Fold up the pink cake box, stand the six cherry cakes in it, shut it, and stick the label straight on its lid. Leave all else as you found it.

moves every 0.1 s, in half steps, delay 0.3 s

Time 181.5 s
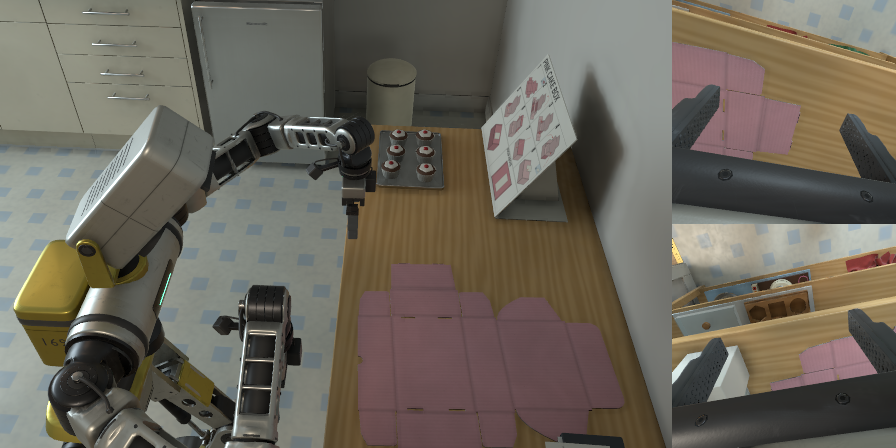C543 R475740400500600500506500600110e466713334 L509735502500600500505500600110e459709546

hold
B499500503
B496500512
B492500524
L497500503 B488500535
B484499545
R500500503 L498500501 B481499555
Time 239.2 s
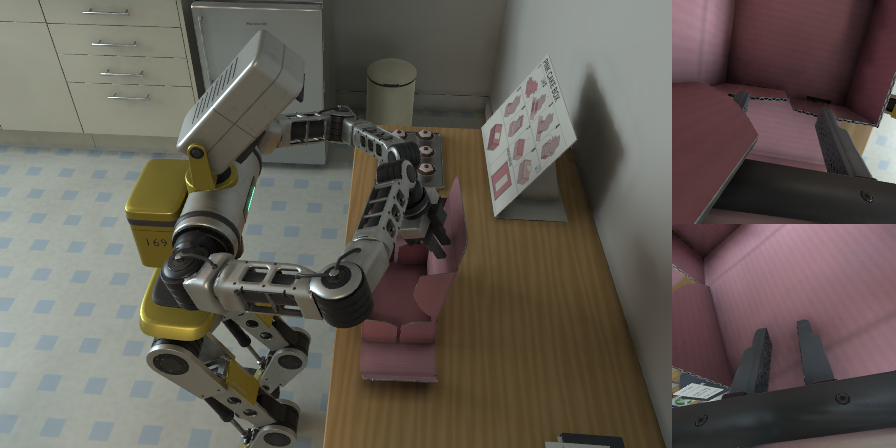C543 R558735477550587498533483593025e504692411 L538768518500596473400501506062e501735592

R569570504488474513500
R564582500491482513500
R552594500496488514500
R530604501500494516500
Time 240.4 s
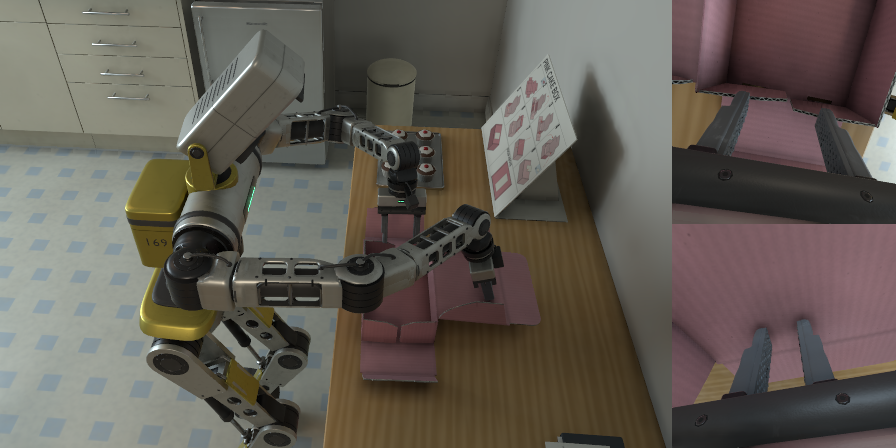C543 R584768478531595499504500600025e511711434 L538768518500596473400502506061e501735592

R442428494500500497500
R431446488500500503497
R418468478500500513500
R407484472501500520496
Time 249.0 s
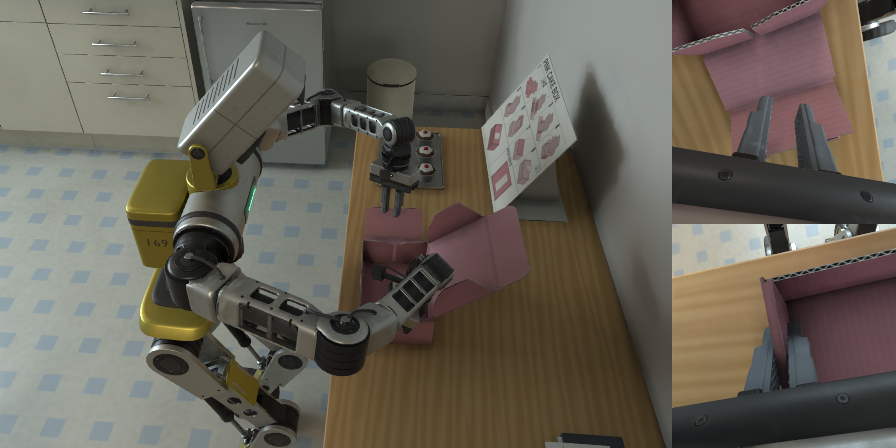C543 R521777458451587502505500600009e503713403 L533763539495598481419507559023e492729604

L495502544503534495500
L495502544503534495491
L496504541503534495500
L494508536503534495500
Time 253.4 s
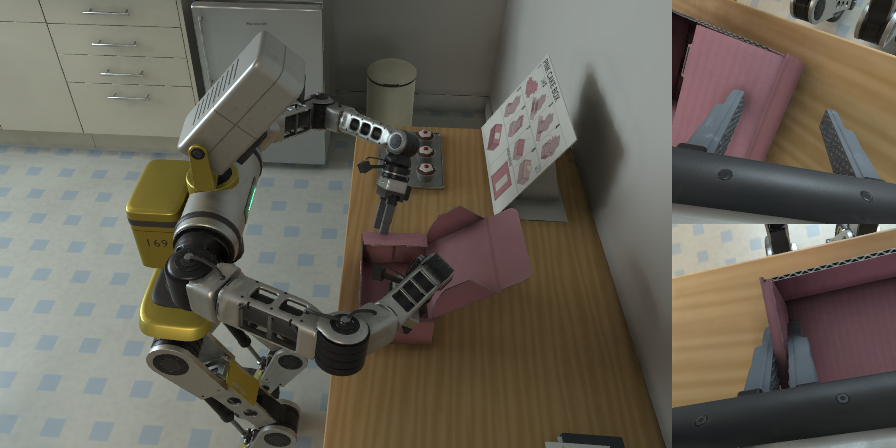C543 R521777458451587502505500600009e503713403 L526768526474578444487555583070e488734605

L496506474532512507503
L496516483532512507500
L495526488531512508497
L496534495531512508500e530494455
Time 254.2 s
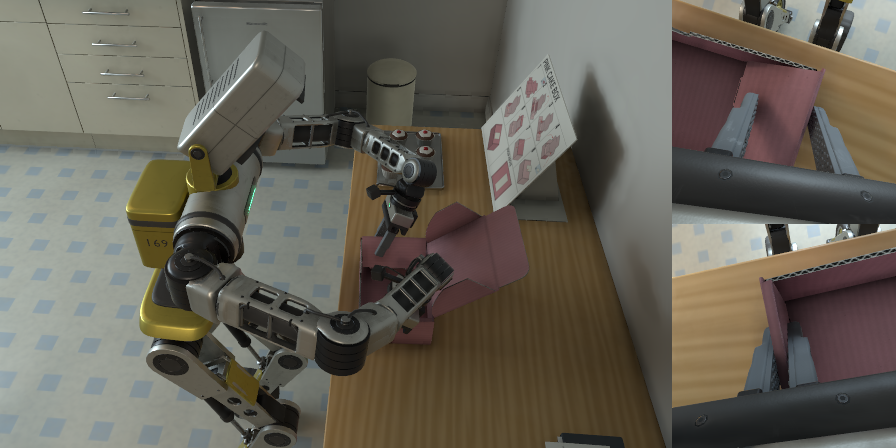C543 R521777458451587502504500600009e503713403 L524771514458589482496518598047e508733584

R498504501501500502500 L488514513508504509490e503492497
L489510512504502507486
L494506508501500502491
L497504505501500502492
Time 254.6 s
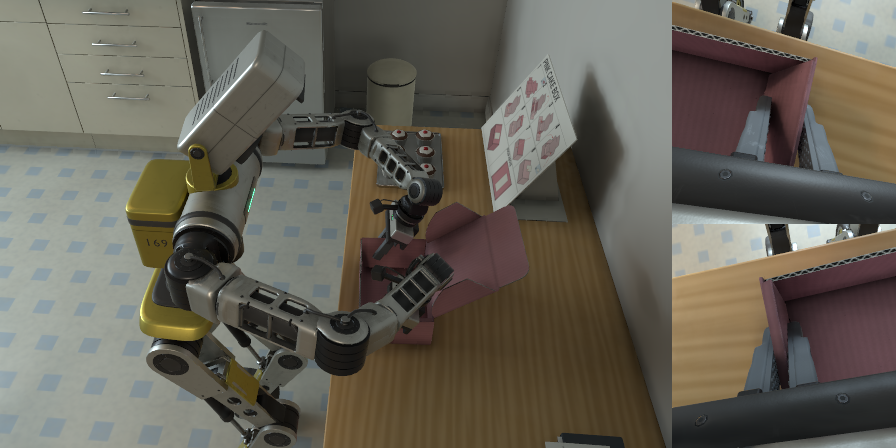C543 R521777458451587502504500600009e503713403 L523776516453588501504501600024e512728578

L498504507501502502492
L500504506501502502493
L498502504501502502494
L498502504503502500494
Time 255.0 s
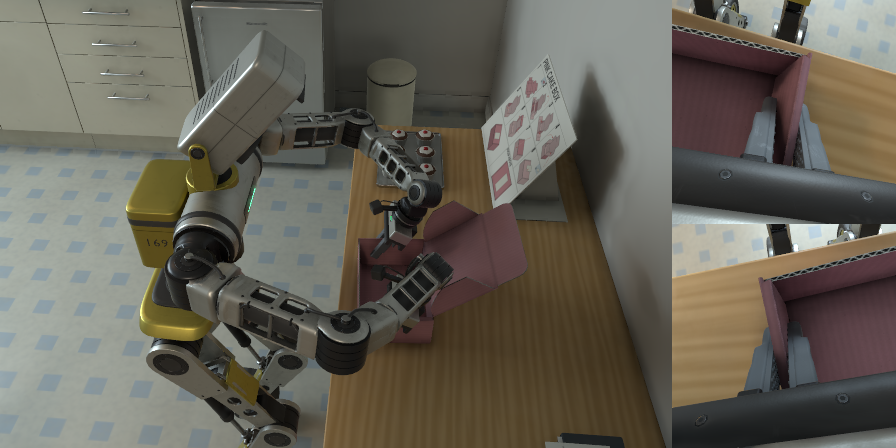C543 R521777458450587501503500600009e503713404 L522777518450587502504500600014e512728578

L497502503503502500494
hold
L498502501501502502500
hold
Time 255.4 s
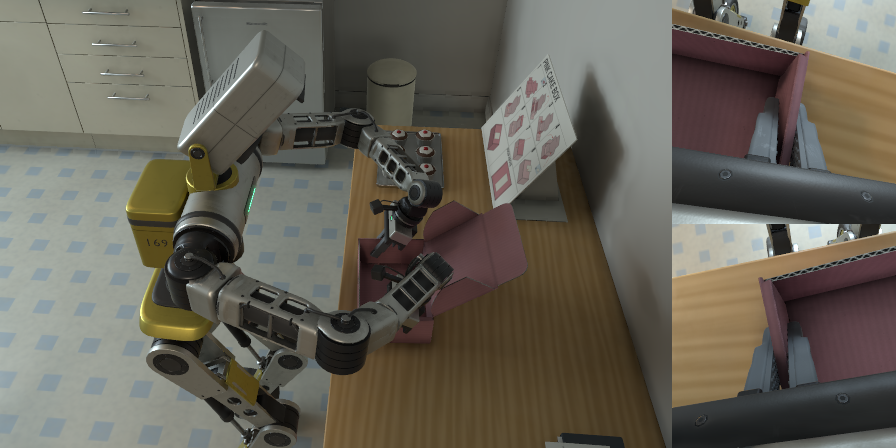C543 R521777458450587501503500600009e503713404 L522777518450587502504500600011e512728579

hold
hold
hold
hold
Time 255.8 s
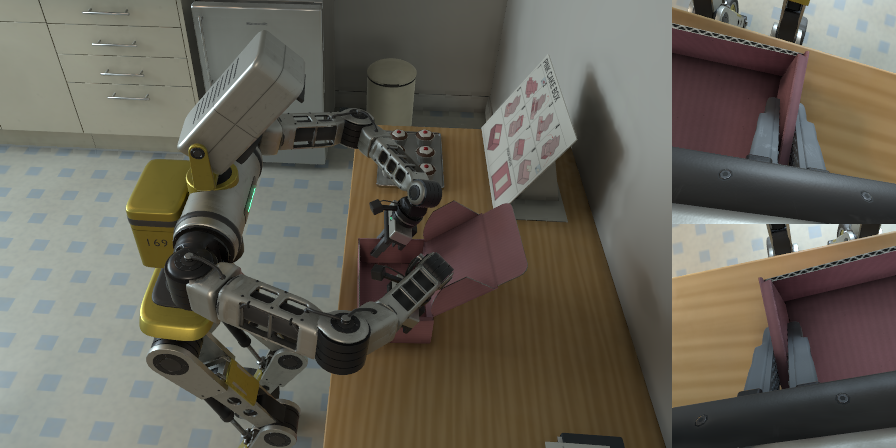C543 R521777458450587501503500600009e503713404 L522778518451587501504500600010e512728579

hold
hold
hold
hold
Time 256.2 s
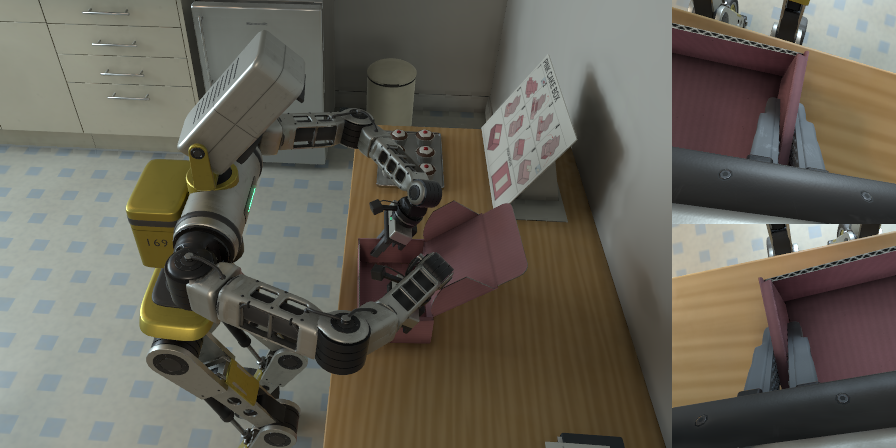C543 R521777458450587501503500600009e503713404 L522778518451587501504500600009e512728579

hold
hold
R495492512501502502504 L496488514501500502504e499482511
R489482528 L495478528e494468526
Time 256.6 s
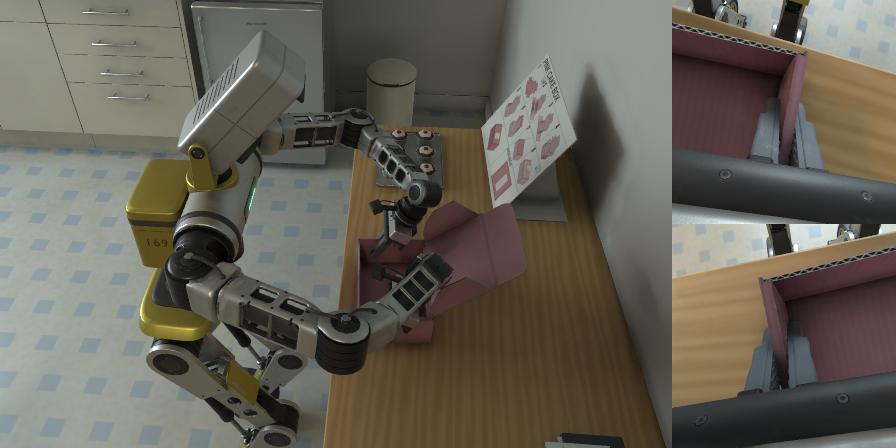C543 R521777458450587501503500600009e503713404 L522778518451587502504500600009e512728579

R495482544 L505480543500502500500e491472529
R505494551499504498500 L516494549500504500500
R508510549500506500500 L521510548500504500500
R506522540 L516522539500504500500
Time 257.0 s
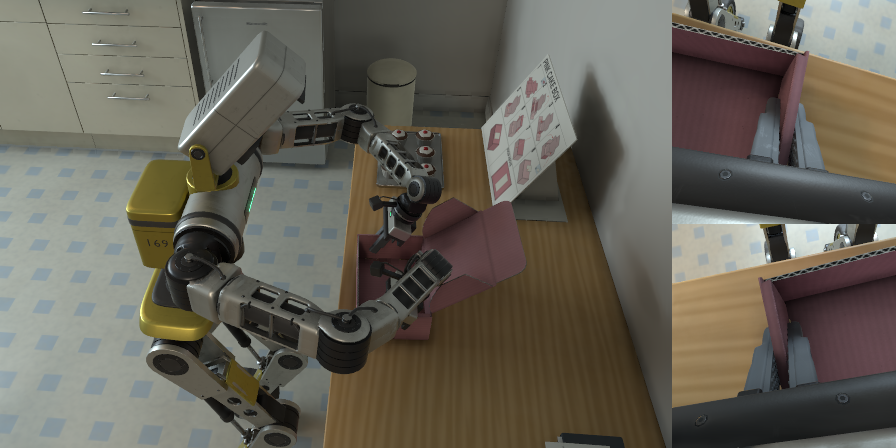C543 R519775461450586502504500600009e503713405 L522775521450587502504500600009e511725581

R503532521 L508532522
R501540507 L504538507
R500544503 L501542502
R498540501500500500500 L500542500
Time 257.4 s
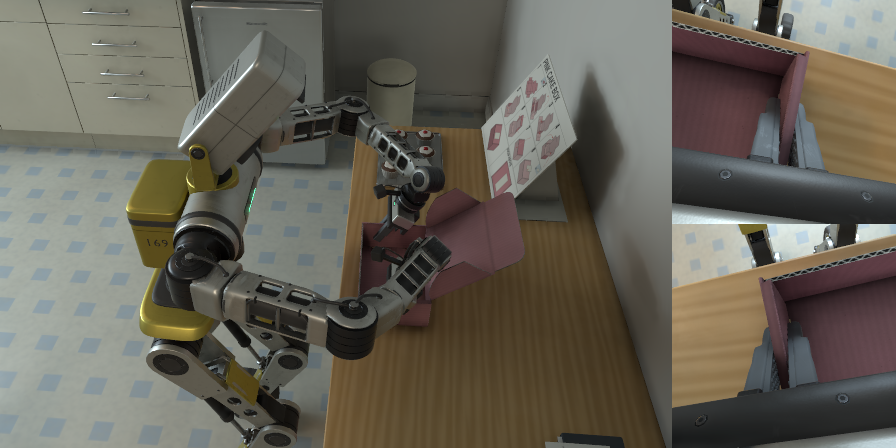C543 R521777471450586504507500600009e507715412 L525777531450586504507500600009e509724586

R498540501 L498540501
R497542503 L497542503
R496540501 L494540502
R494538502502500511514 L494538502502500511514
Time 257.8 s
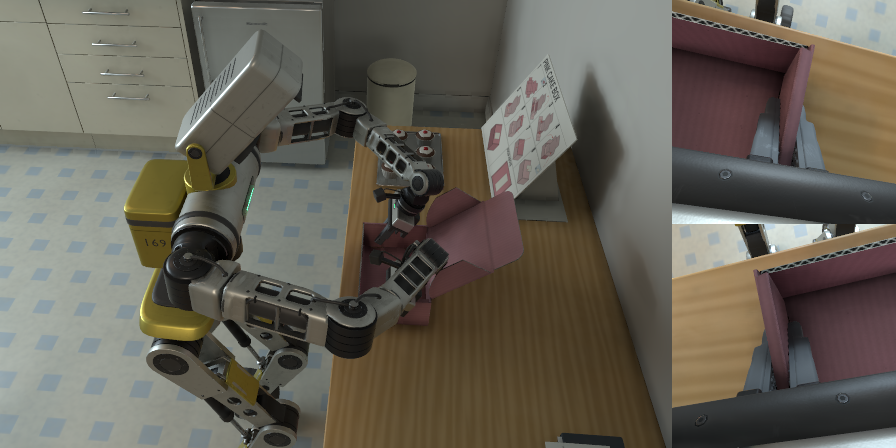C543 R521780472452588503507500600009e507716414 L526780532453588504508500600009e508725586

R494536502502500514513 L493538501502500514513
R493536501
R492536499 L491536502
R490536498 L490538504503500519500
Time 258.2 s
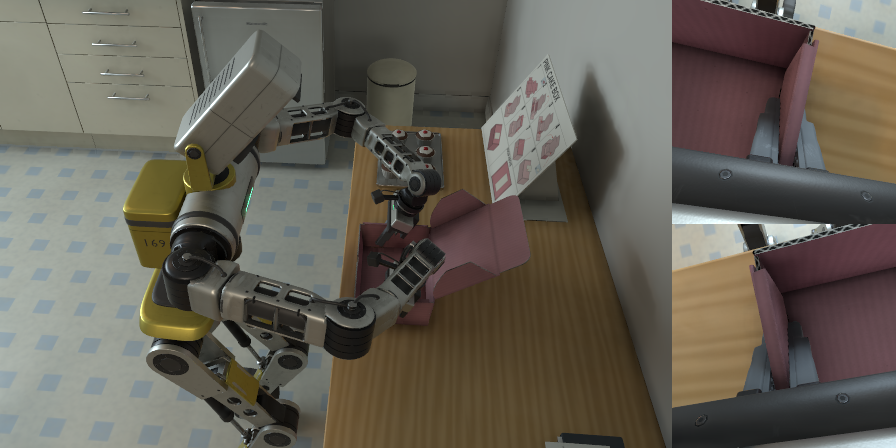C543 R522782472456590503507500600013e507716413 L526782532456590504508500600011e508726587

R490536498
hold
L488534505506500522500
hold
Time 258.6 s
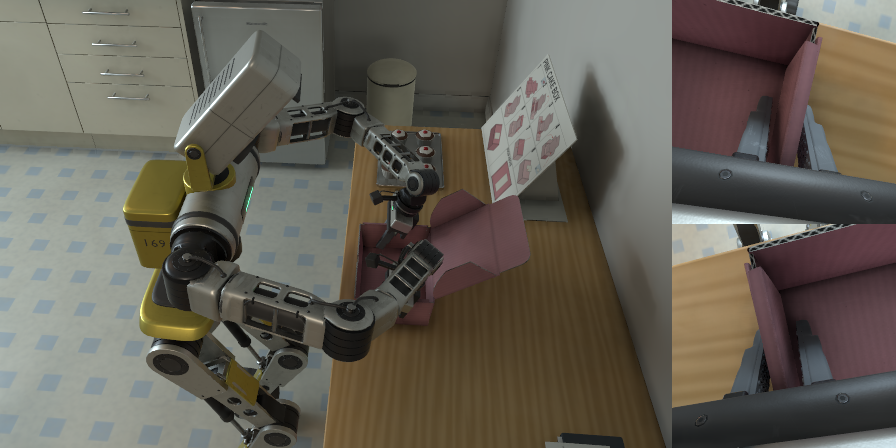C543 R522782473459591505508498600022e506717412 L527783532458591502507501600022e507726588

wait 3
R489530496e506518522 L488530505
R489520496e506506522 L488520505e507500483
R489502496e504494520 L488502505e507486483
R490480498e503482516 L490480504e505474485
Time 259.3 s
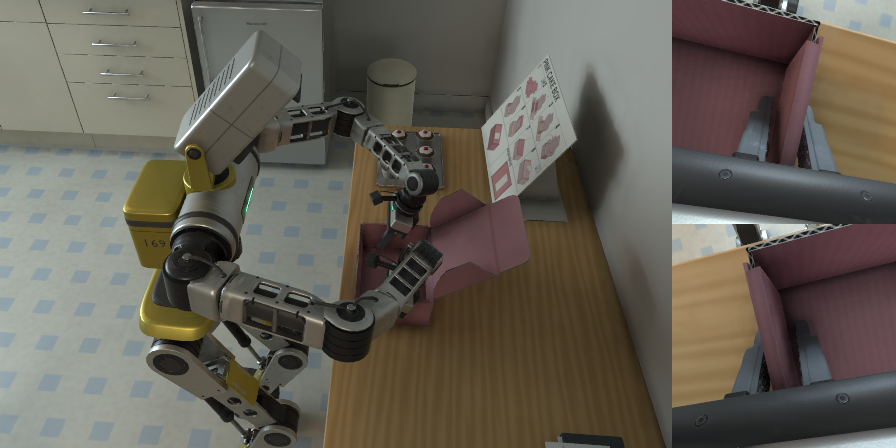C543 R522783473459591505509498600022e506717412 L527783532459591502507501600022e507726588

R493460498e503468513 L491460502e505462488
R494450500e502458509 L496450501e505454493
R497458500e501460504 L499458498e503458495
R500466497e500464503 L500466500e502464496
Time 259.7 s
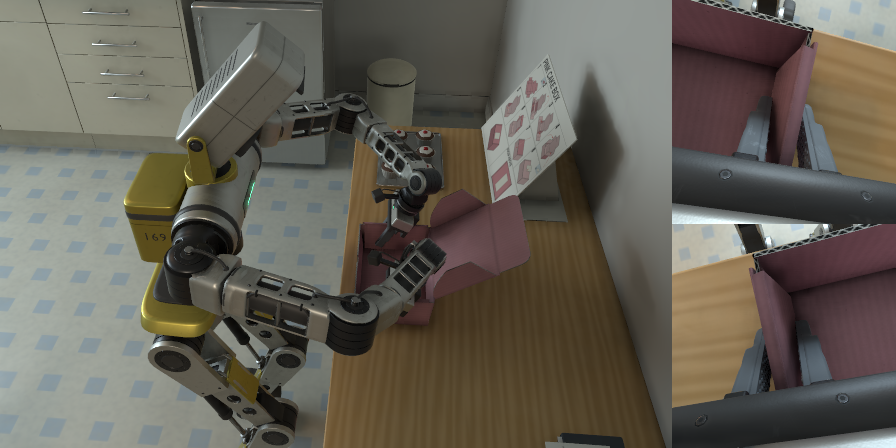C543 R521780473454589504508499600023e507712413 L526780532454589504507500600023e508722587

R500464497e500462500 L501464502e499462498
R499466498e500462500 L498466501e499462498
R499480498e500472503 L498480501e500470497
L500496500
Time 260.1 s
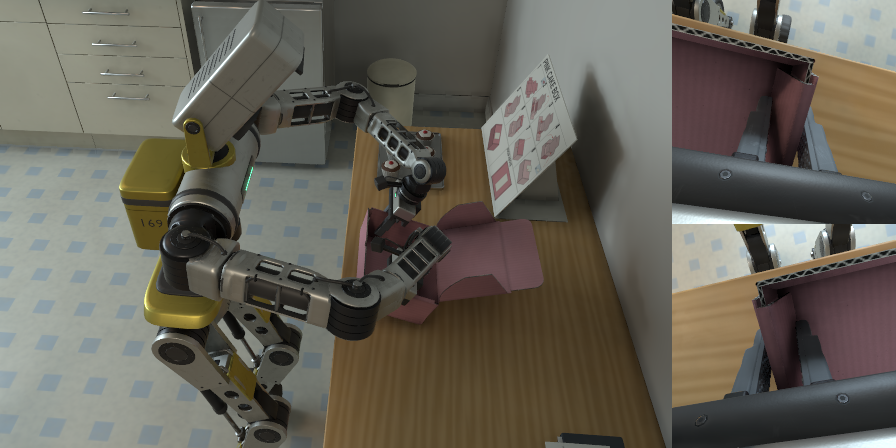C543 R521770473450587504507500600023e507703414 L525770532450587504507500600023e508712586

hold
hold
hold
hold
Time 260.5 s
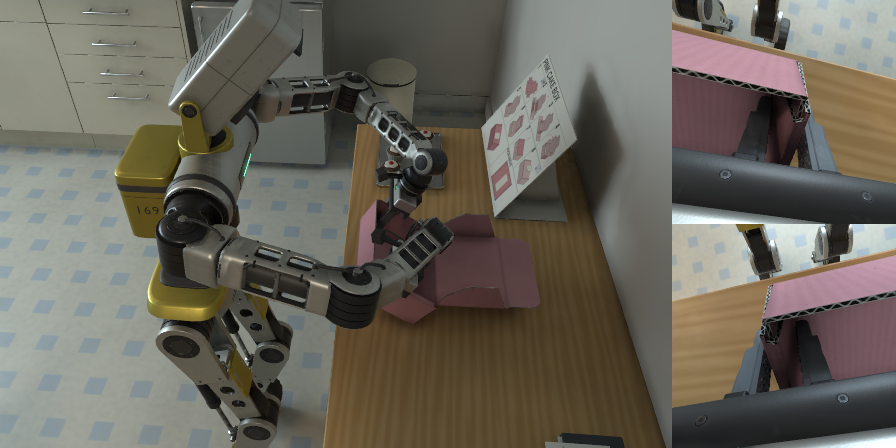C543 R521765472450587504507500600023e507697414 L525765532450587504507500600023e508706585

R490516501 L491516502
R481532503 L481532503
R480538501499502498500 L479538503
R482536500 L481536503
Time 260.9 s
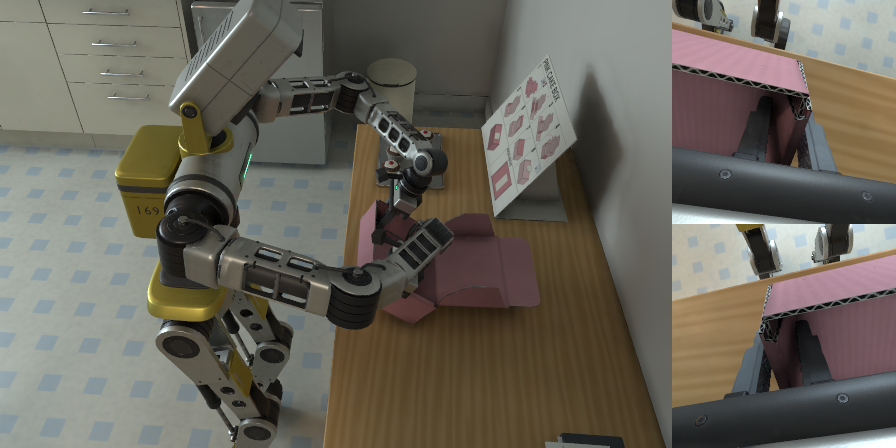C543 R521766472450587504507500600023e507698414 L525766532450587504507500600023e508706585

R484536500500500500500 L486536502498500501500
R489534502 L490534501
R493530501 L491530502
R494526500 L493526501
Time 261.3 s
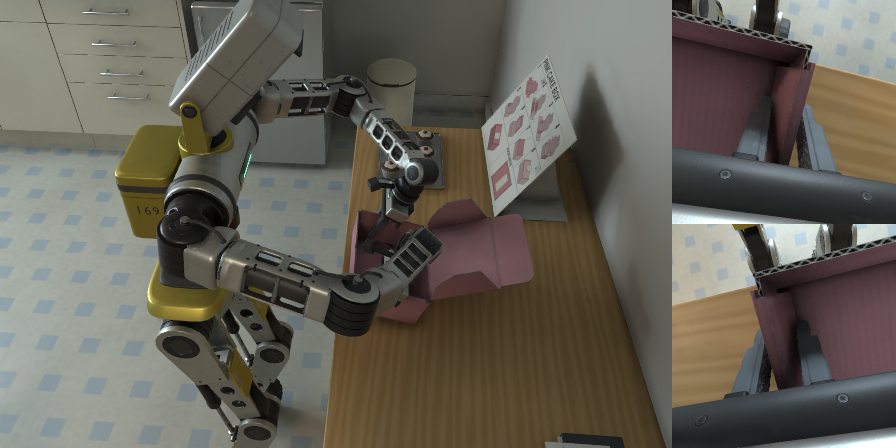C543 R516774473451587504508500600023e506701414 L521774533450587504507500600023e506710587

R494516500 L496516501
R499506498 L498508501
hold
R502504499498500501495 L500504500501500502495
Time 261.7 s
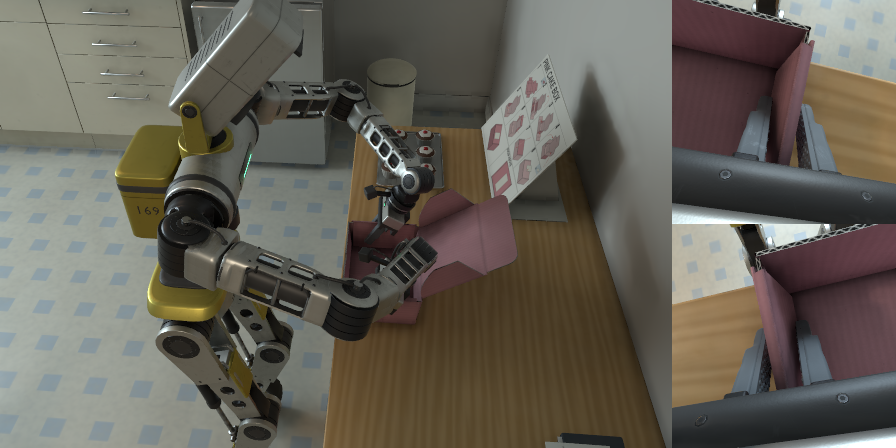C543 R514779473451587504508500600023e506705414 L519779533450587503507500600023e505713587

hold
R500504497500500503495 L498504501501502502495
hold
R500502497 L498502501500500503500
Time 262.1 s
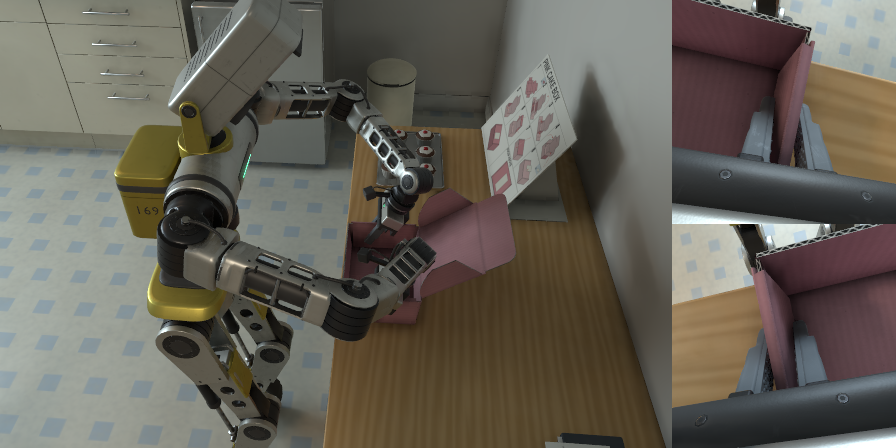C543 R514780473451587504508500600018e506705414 L519780533451587503507500600018e505713587

R500502497498500501496 L498502501500500503496
hold
R500502500500500503497 L498502501501500502497
hold
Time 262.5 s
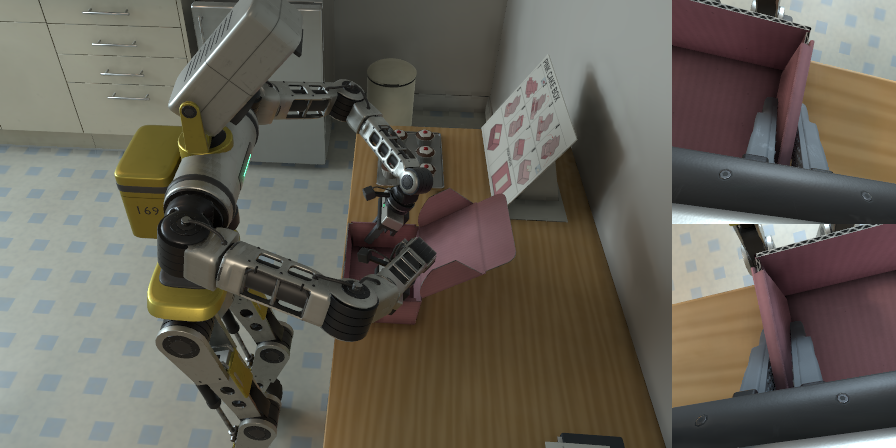C543 R514780473451587504508500600010e506705414 L519780533451587503507501600010e505713587

R500502500 L498502501500500503500
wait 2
R510498499 L507498499
R519494497 L516494500
R524494498 L523494499
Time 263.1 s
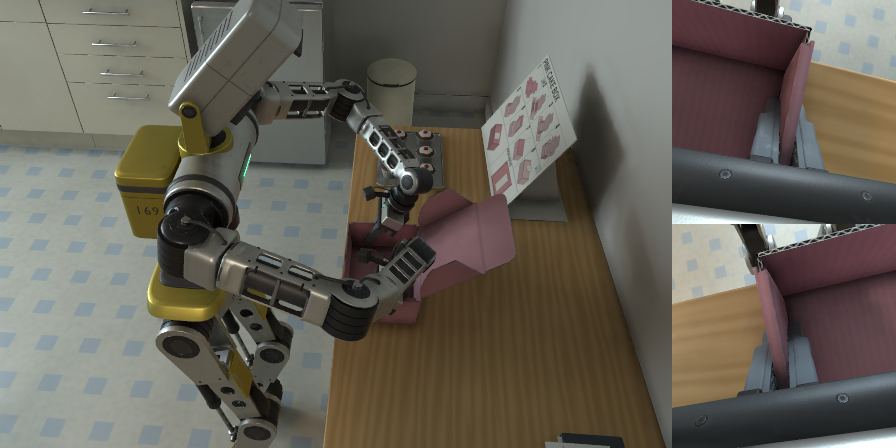C543 R514780473451587503507500600009e506705414 L519780533451587504507500600009e505713587

R526496499 L526496499
R526502499 L526502499
R523506499 L523506499
R514506498 L514506498
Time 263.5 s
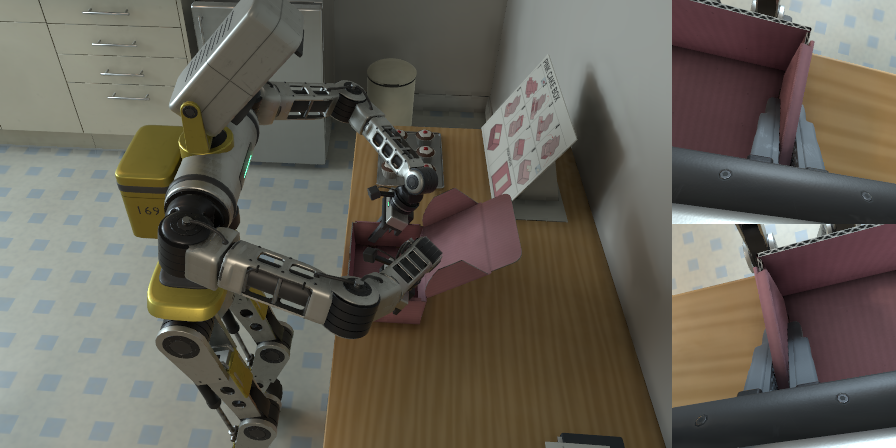C543 R518779473450587503507500600009e506705416 L522779533450587504507500600009e506713585

R504506499 L506506500
R500512500 L500512500
R500520500 L500520500
R500526500 L500526500
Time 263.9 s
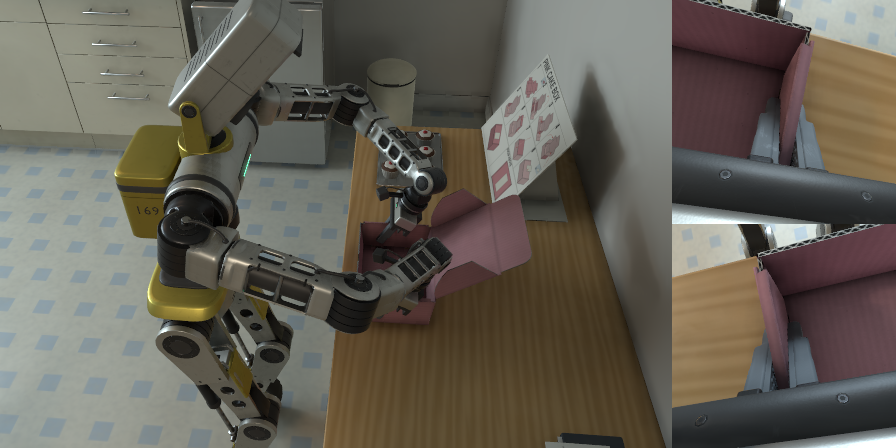C543 R522779472451587503507500600009e507706418 L527779532450587504507500600009e508713582

R500534500 L500534500
R499540498 L498540501
R499544498 L497544500
R497544500 L496544501
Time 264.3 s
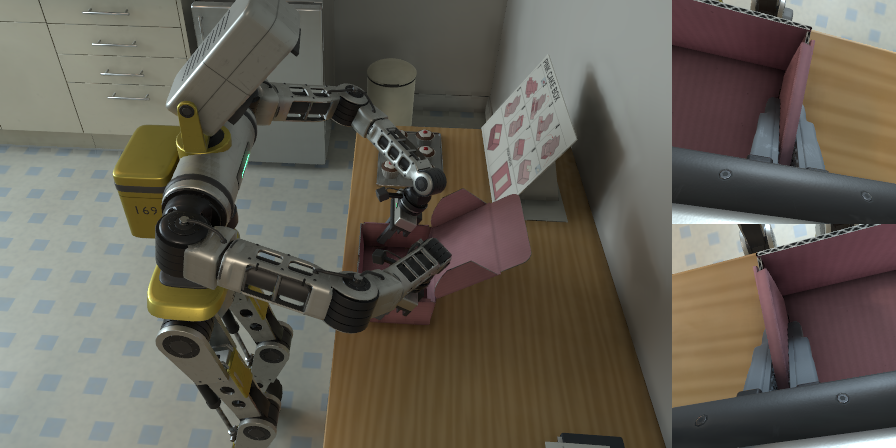C543 R522780472452588503507500600009e507706419 L527780532452587504508500600009e508713582

R494544500 L496544501
R494542500 L493542501
hold
hold
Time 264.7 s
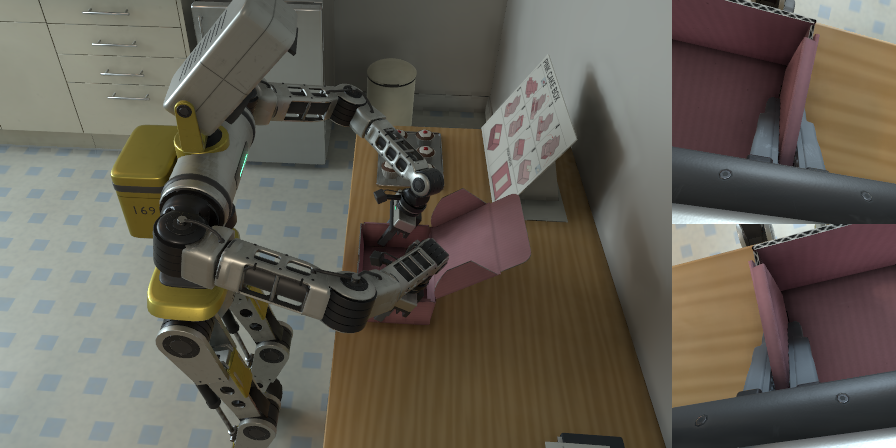C543 R523782472455589503507500600009e507706419 L528782532456590503508500600010e507714582

hold
hold
hold
hold
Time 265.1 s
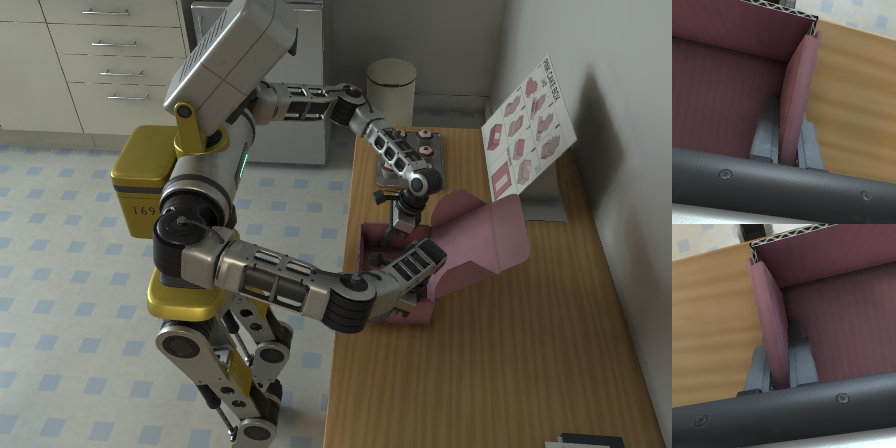C543 R523782472458590503507500600009e507706418 L528782532458590503508500600009e507714583

hold
hold
hold
hold
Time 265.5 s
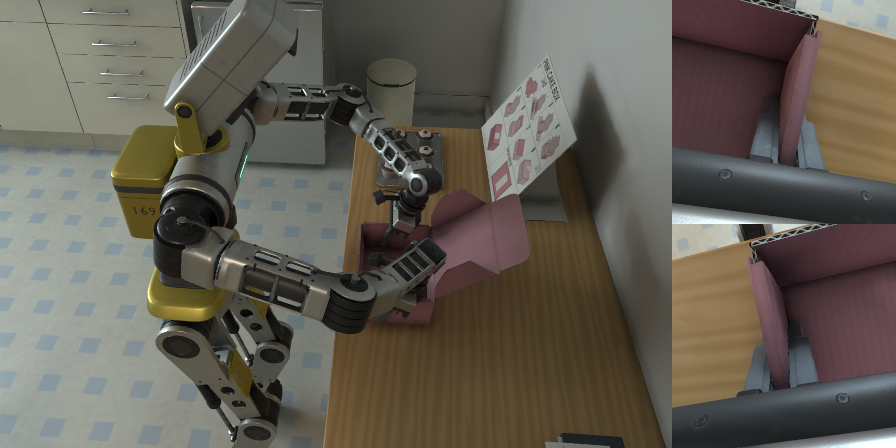C543 R523782472458591503507500600009e507706418 L528782532458591503508500600009e507714583

hold
hold
hold
hold
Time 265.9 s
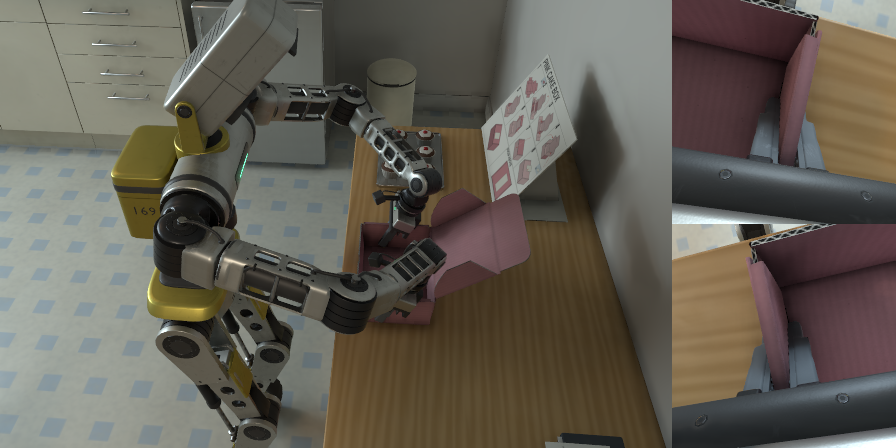C543 R523782472458591503507500600009e507706418 L528782532458591503508500600009e507714583

hold
hold
hold
L490536501
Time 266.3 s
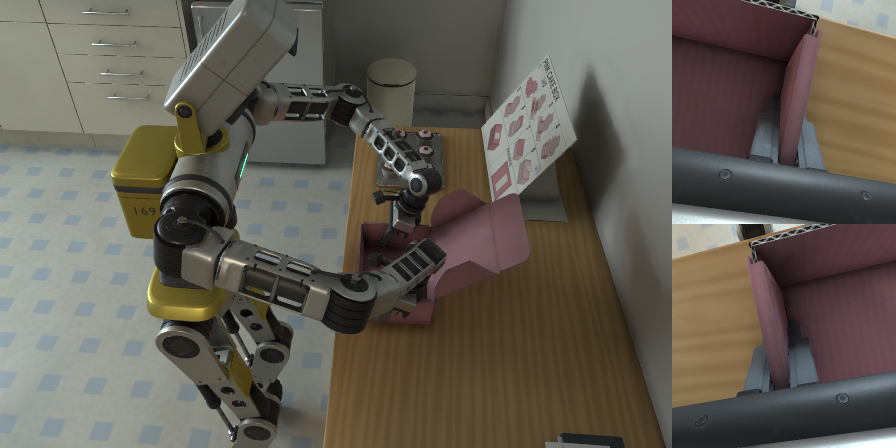C543 R523782472458591503507500600009e507706418 L528782532458591503508500600010e507714583

hold
hold
hold
hold
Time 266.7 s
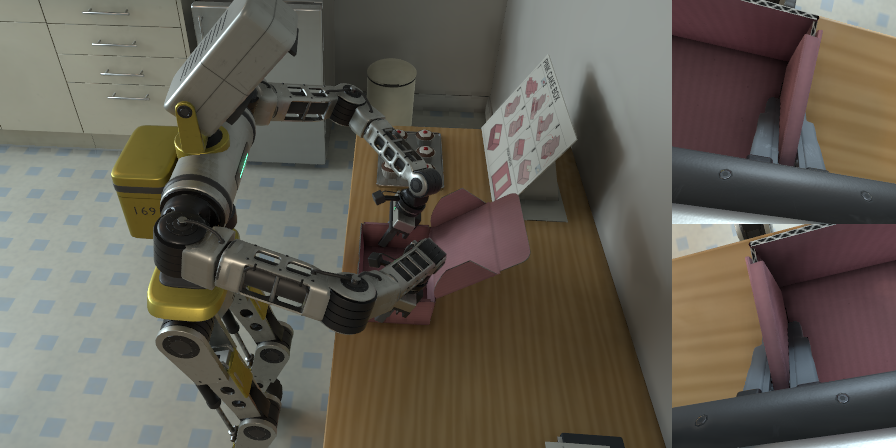C543 R523783472458591503507500600009e507706418 L528783532458591503508500600010e507714583

hold
R490536501501502520508 L490536501501500520508
R490538501501502520512 L490538501501500520512
hold
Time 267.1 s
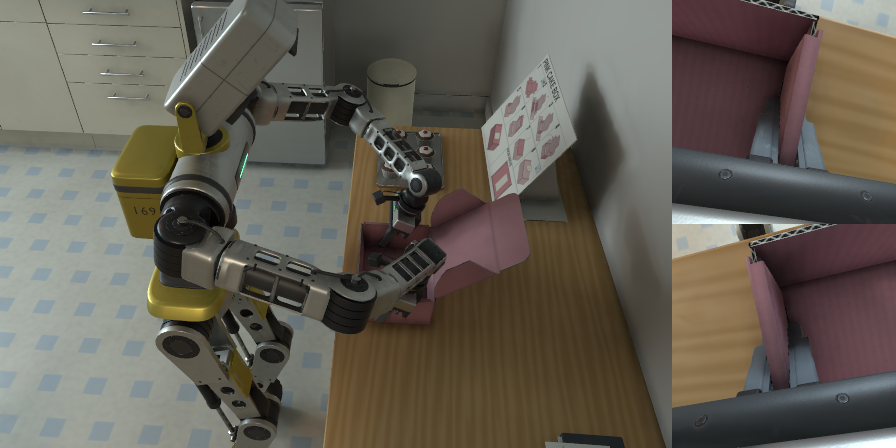C543 R523783472458591503507500600009e507706418 L528783532458591503508500600010e507714583

R489538496500500521505 L489536502502500524505
hold
L488538505
hold
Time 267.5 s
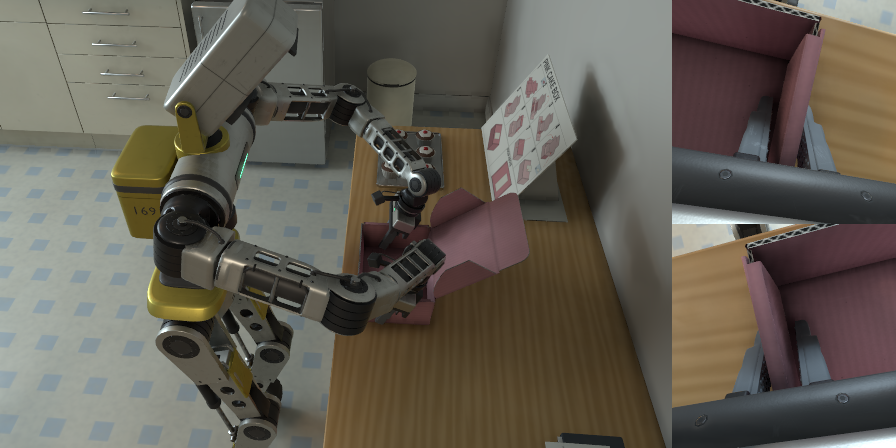C543 R524783473460591505508499600026e506706418 L528783532459591502507501600027e507714583

L488538505
hold
hold
R488514495497498524504 L488514505505502524504e510502481
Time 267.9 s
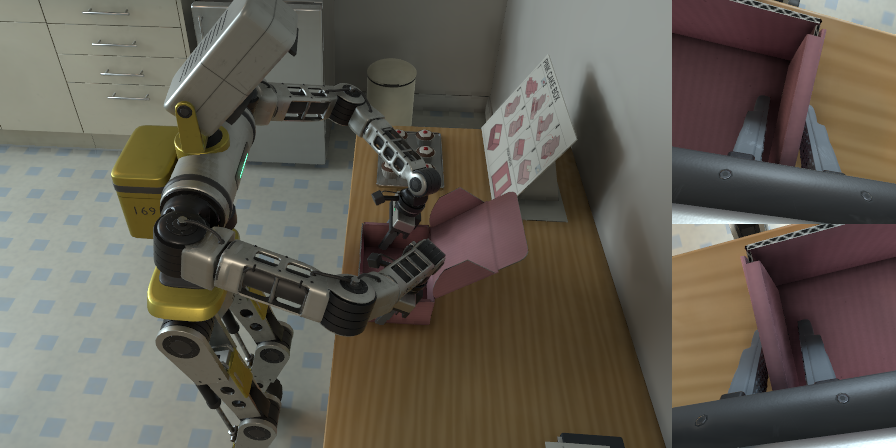C543 R524783473460592505508498600026e506706417 L528783532459591501507501600027e507714583

R488490495497498524508 L488490505505502524508
R489466496 L490466504
R493448498e505476503 L493448501
R494460500e504478502 L494460500
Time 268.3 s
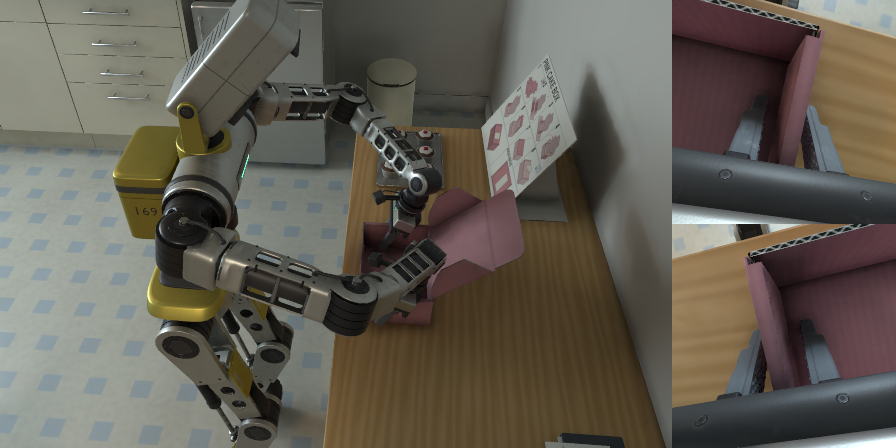C543 R523782473457590504508500600034e506706417 L528782532457590503507501600035e507713584

R497488500
hold
hold
hold
